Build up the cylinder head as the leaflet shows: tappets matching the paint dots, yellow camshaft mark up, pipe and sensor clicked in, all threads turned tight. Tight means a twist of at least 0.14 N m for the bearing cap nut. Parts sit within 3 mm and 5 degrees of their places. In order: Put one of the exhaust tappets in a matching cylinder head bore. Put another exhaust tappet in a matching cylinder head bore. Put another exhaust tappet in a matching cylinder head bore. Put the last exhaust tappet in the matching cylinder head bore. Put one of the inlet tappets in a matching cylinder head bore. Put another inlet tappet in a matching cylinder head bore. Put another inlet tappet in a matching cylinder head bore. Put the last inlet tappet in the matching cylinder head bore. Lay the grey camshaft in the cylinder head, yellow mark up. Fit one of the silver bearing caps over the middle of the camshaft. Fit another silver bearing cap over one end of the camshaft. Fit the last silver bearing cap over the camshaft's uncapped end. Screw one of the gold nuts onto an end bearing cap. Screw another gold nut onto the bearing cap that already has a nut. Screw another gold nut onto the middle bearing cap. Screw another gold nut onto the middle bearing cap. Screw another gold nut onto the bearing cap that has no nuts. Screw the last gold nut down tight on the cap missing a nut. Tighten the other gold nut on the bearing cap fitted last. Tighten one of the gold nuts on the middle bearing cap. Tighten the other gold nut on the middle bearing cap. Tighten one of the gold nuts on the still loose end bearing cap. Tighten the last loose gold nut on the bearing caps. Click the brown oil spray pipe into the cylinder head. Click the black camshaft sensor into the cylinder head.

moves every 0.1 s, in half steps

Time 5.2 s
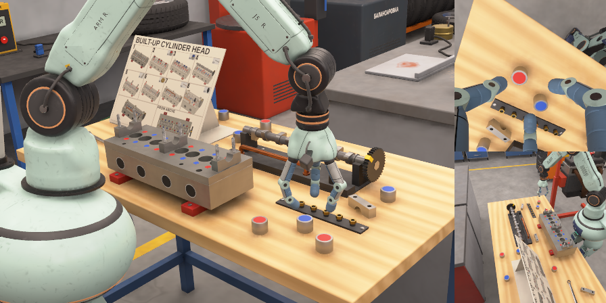C522 R536637513498600500427499569056t500461647i529517647m470517647e477514533

R532564501t500515495i479488491m522488491
R522544501t500506499i494497498m506496498
R509520501t500515497i487493495m513492495
R503506501t500496503i512507505m488507505
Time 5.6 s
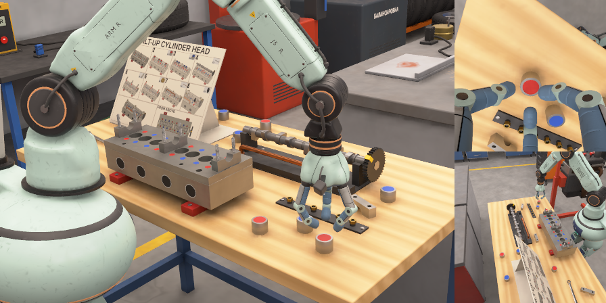C522 R541647513499600500427499569028t500472644i517510642m483510643e484521532

hold
Rt500493502m488507504
Ri505503501
hold
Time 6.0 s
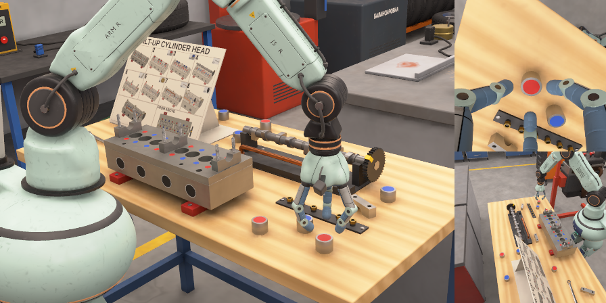C522 R541647513499600500427500569049t500467646i528516647m472516647e484521532

hold
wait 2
R501518502499500498500t500503500i496497499m504497499
R499536504501500497500t500511497i485491495m515491495
R497542503t500505499i494496498m507496498
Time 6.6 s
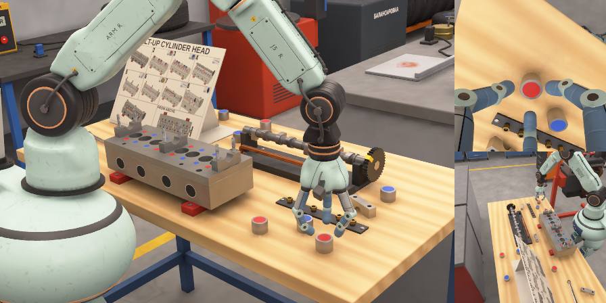C522 R541651514500600500427500569039t500471646i523513645m477513645e486523532

R498536501t500499501i503502501m497502501
R500522500t500495502
hold
hold
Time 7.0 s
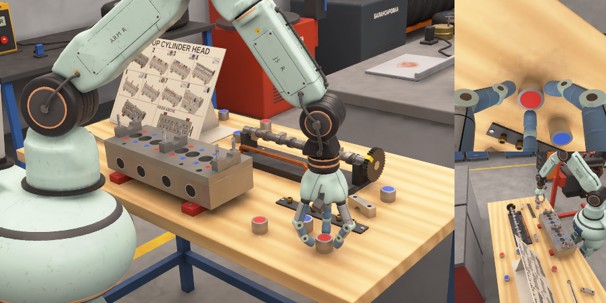C522 R541656514501600500427500569043t500470647i526515646m474515646e488526531

hold
Rt500505500i496498500m504498500
hold
Rt500505500i496498500m504498500
Rt500505500i496498500m504498500
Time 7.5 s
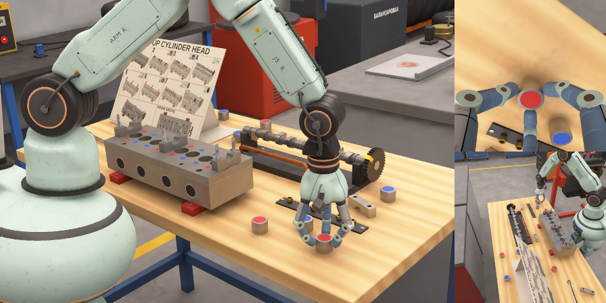C522 R541656514501600500427500569035t500475647i522513646m477513646e488526531

Rt500505500i496498500m504498500
Rt500501500i496497500m504498500
Rt500506497i493496497m507496497
Rt500516492i481489489m519489489
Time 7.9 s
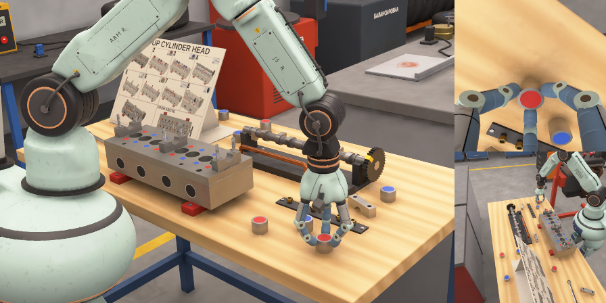C522 R541656514501600500427500569030t500478647i520512647m480512647e488526531

Rt500525486i471483480m529483480
Rt500526486i469482479m531482479
R500496500
R497476503m530482479
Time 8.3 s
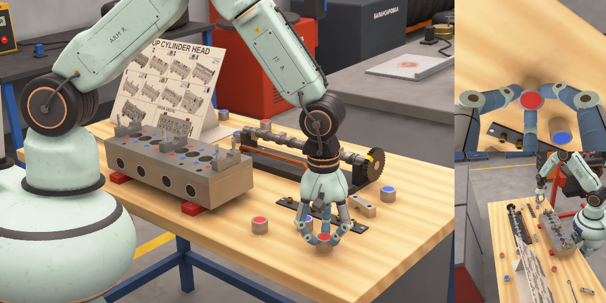C522 R541656514501600500427500569028t500479646i519511646m481512646e488526531

R491454510
R471444532
R451440554
R438436569
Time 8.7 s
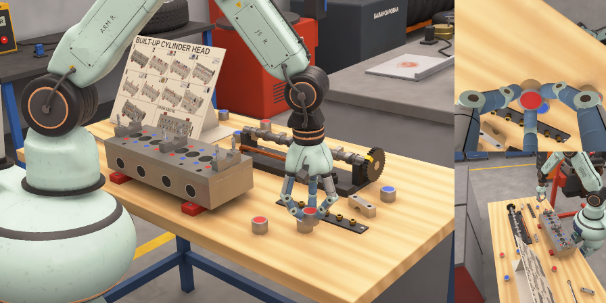C522 R533643522501600500427501569028t500479646i519511646m481512646e479516536

R434436575
R432438576
R431438574
R430436577
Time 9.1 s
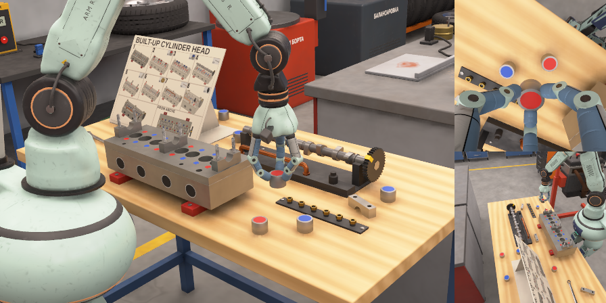C522 R518629539502600500427501569028t500479646i519511646m480512646e461503545

R430436577
R432436576501500504500
R432438576
R430442577
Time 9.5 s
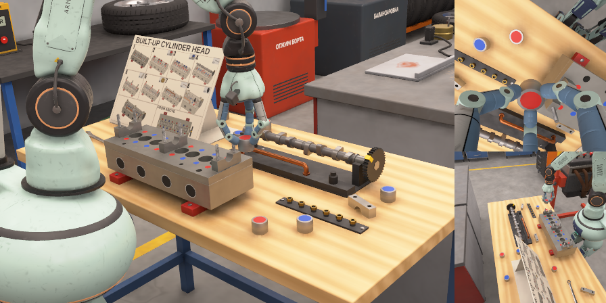C522 R503615556501600500427501569028t500479646i519511646m480512646e440495548

R430448577
R431478578
R434516575
R454556555
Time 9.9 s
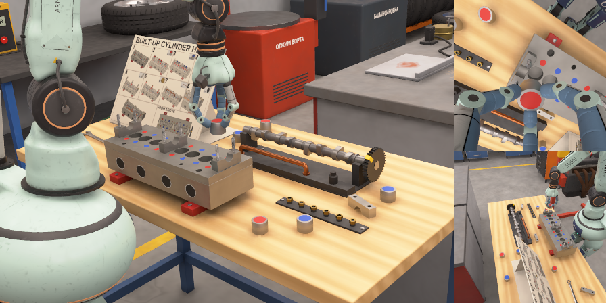C522 R489613572501600499427501569028t500479646i519511646m480512646e427492547

R477580530501500502500
R491574512
R497552503
R498528501
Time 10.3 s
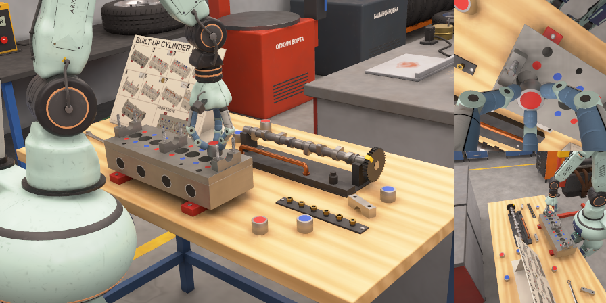C522 R487628574500600499427500569028t500479646i519511646m480512646e437495553

hold
hold
hold
R506510494
R511518490
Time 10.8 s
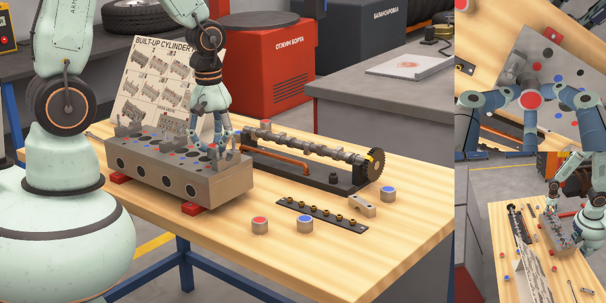C522 R487629574500600500427500569028t500479646i519511646m480512646e439496553

R508520493
R503516497
R499508498
hold
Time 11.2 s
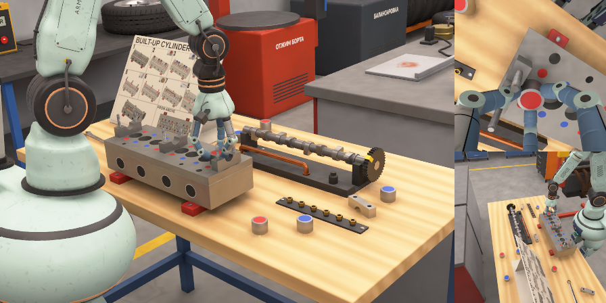C522 R488632573500600500427500569028t500479646i519511646m481512646e442497555

hold
Rt500519491i476487486m523485486
Rt500506497i491495496m509495496
Rt500499500i501500500m499501500
Rt500497500i503501500m498502500
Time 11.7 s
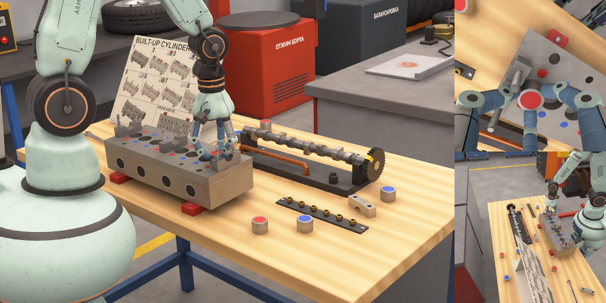C522 R488632573500600500427500569030t500478646i520512646m479512646e442497555

Rt500495500i504502500m496502500
Rt500493500i505502500m495502500
Ri504502500m497501500
hold
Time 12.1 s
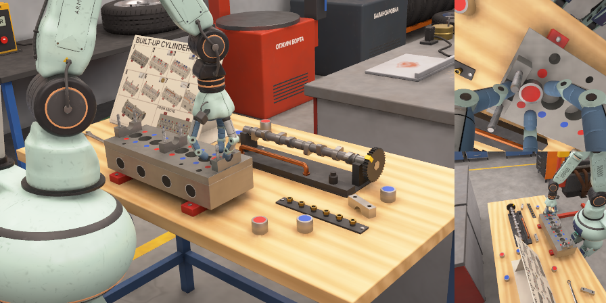C522 R488632573500600500427500569042t500471646i525514646m475515646e442497555

R500498500
R500478500t500500501
R501454497500502500500
R509432484500508500500
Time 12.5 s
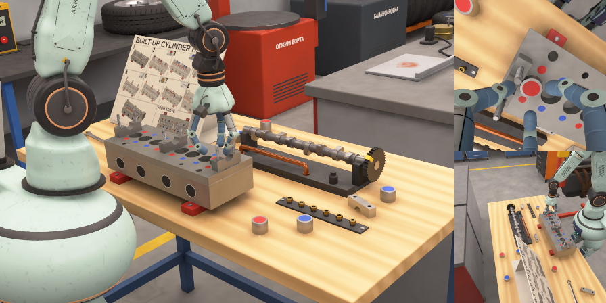C522 R488627573500600500428500569043t500470647i526515646m475515646e438495552

R521426465500514500500
R538460435500524500500
R551504411499536503500
R559530404499540503500
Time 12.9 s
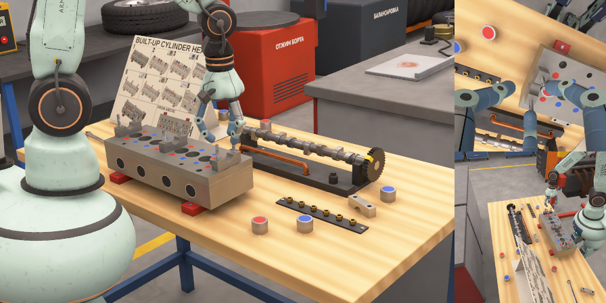C522 R496618559500600500442500581043t500470647i526515646m475515646e435494549

R559542404498538501500
R551558411497534499500
R544574422497530499500
R533586445497522499500
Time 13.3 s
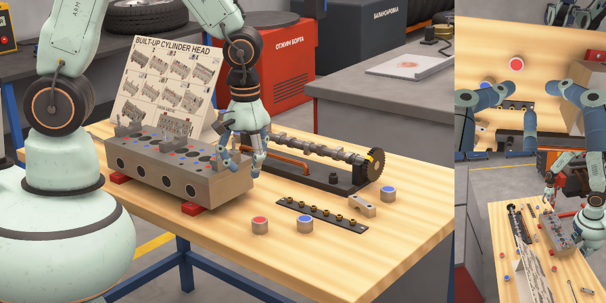C522 R507631540499600500465499594043t500470647i526515646m475515646e453500546

R519590465499514498500
R508576482499508498500
R502552495
R500528500
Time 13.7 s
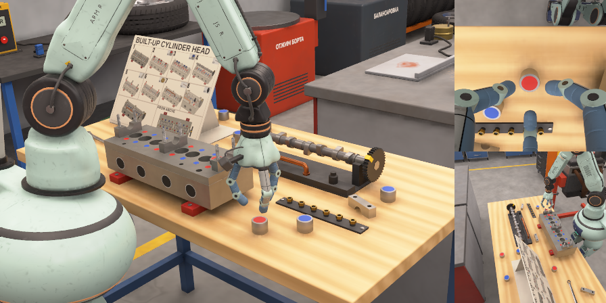C522 R510646535499600500471499596043t500470647i526515646m475515646e468507544

R500510500
hold
hold
R500518500
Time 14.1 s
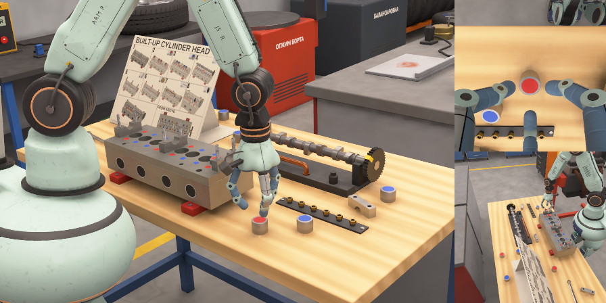C522 R510648535500600500471500596043t500470647i526515646m475515646e469508544

R499536498499500498500
R501542497
R500534500
R500520500
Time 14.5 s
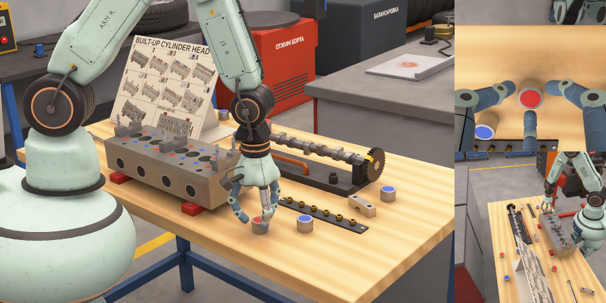C522 R510656535500600500471500596043t500470647i526515646m475515646e475513544

R500506500
hold
hold
Rt500505500i497498501m503498501
hold
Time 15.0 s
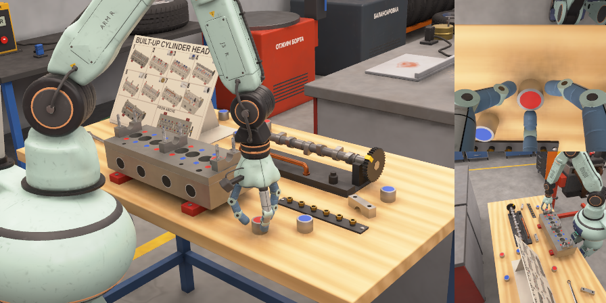C522 R510656535500600500471500596040t500473647i525514647m476514647e476513544

Rt500506500i496498500m504498500
Rt500505500i495497500m505497500
Rt500505500i495497500m505497500
Rt500501500i495498500m501500500
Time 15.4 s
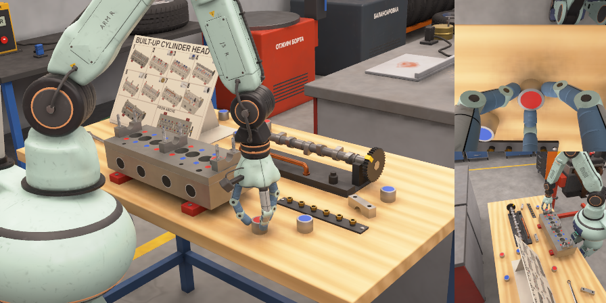C522 R510656535500600500471500596032t500477647i521512647m479512648e475513544

Rt500510495i488493494m512493494
Rt500520490i477487486m524486486
Rt500520490i477487485m524486485
Ri477487486m524486486
